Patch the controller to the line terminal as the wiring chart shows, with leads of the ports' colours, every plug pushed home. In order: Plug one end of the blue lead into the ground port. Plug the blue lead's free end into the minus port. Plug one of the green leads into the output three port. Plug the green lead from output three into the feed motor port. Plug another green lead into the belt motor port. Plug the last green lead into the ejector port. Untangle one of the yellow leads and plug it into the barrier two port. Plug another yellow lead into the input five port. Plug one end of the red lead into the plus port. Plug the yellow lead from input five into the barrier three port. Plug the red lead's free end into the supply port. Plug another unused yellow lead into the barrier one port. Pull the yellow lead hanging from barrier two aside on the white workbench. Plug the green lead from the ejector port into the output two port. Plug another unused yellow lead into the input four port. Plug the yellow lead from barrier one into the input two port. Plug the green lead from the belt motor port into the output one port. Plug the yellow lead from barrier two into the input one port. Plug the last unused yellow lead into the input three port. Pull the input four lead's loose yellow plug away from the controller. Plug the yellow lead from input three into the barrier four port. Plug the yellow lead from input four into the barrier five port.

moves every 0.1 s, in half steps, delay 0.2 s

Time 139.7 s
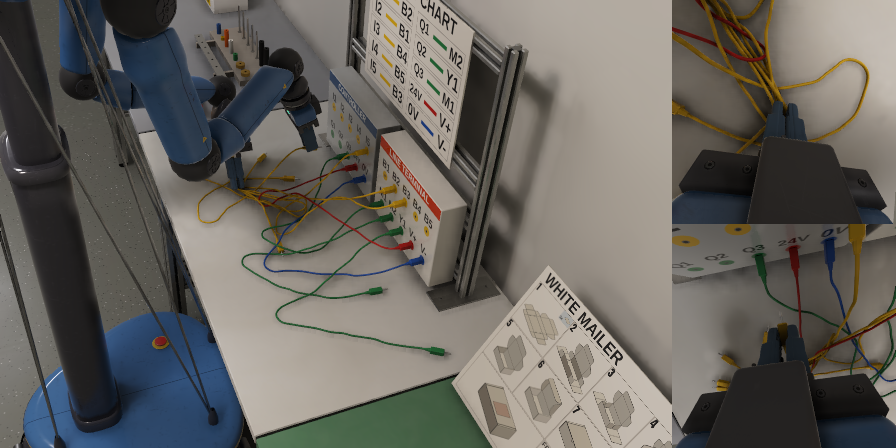C540 R503761631527596512539500408011e447720557 L459792625521581445406500465005e376722627

R544456439502500490500
R541474426502500490500
R534488419502500490500
R528500416502500490500
R530512417
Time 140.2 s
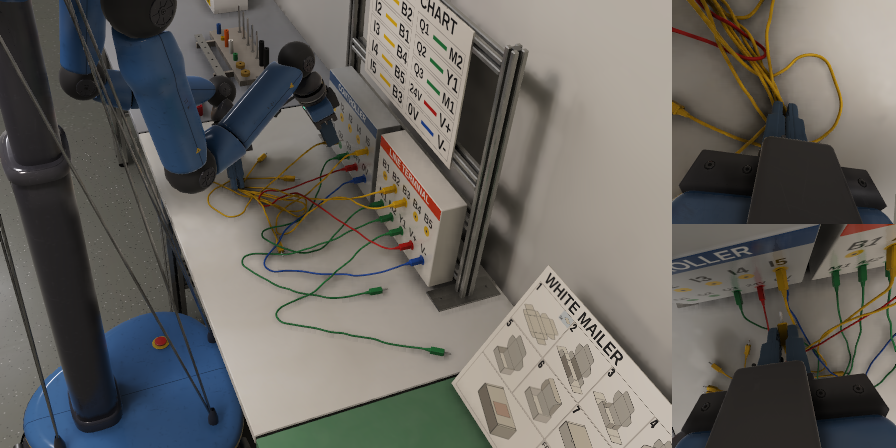C540 R514749614536592515538500408011e446722549 L459792625521581445406500465005e376722627

R536522424502500496500
R549536448
R557546472
R554536492
R543518507
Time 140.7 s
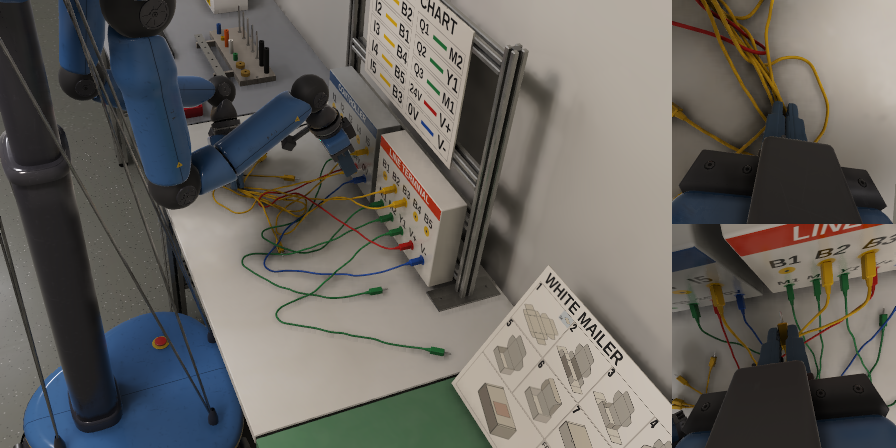C540 R525755595539590517538501408011e440723539 L459792625521581445406500465005e376722627

R523506508
hold
hold
hold
R500498500
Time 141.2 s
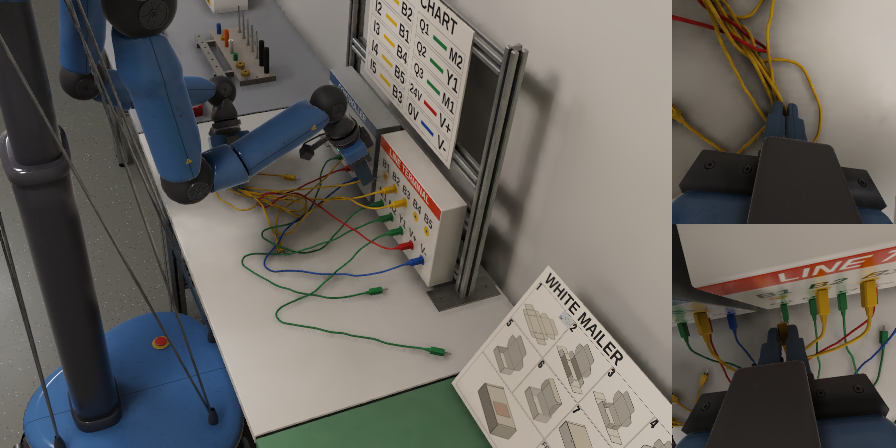C540 R533759596539590517538500408011e445723542 L459792625521581445406500465005e376722627

hold
R501498503
hold
hold
hold
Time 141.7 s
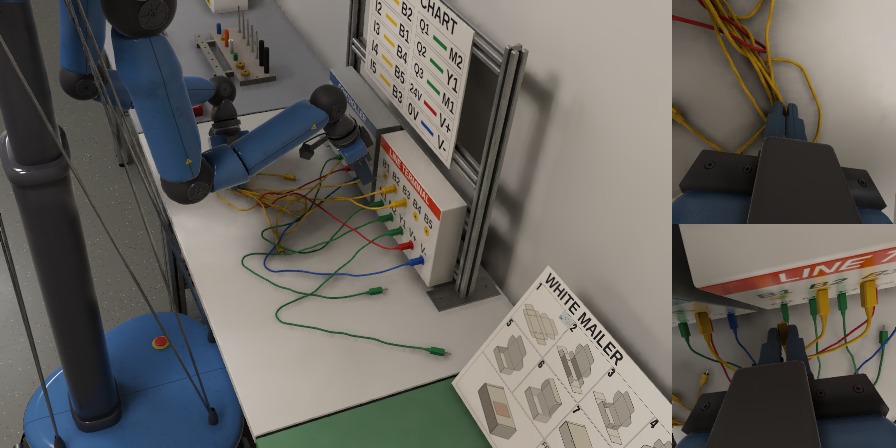C540 R533759596539590517538500408011e445722542 L459792625521581445406500465005e376722627

R502498501
R506496501
R510496502
R511498505
R509500504
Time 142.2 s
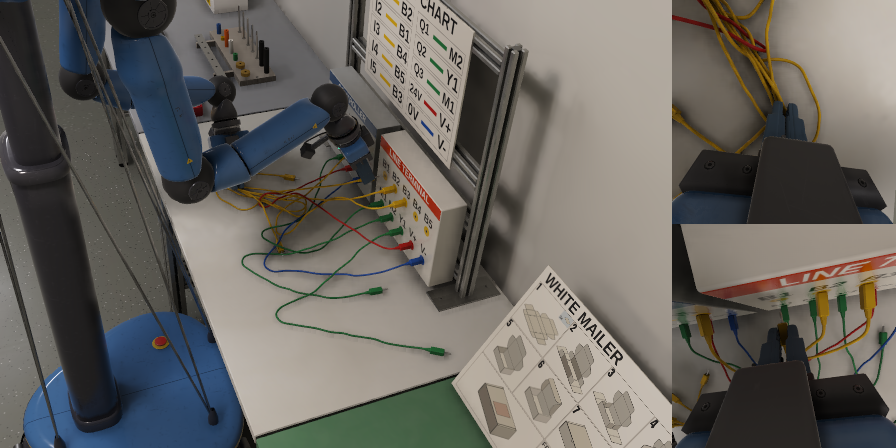C540 R534758596539590517538500408011e446722543 L459792625521581445406500465005e376722627

R510500502
R510498502
R511498505
R511498505
R511498505
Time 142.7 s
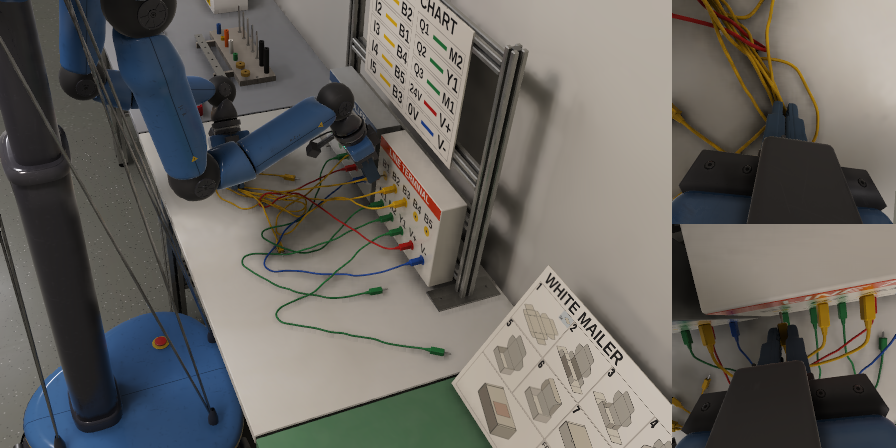C540 R537758597539590517538500408011e448722544 L459792625521581445406500465005e376722627

R513496506
R513496506
R513496506
R516498508
R518498508
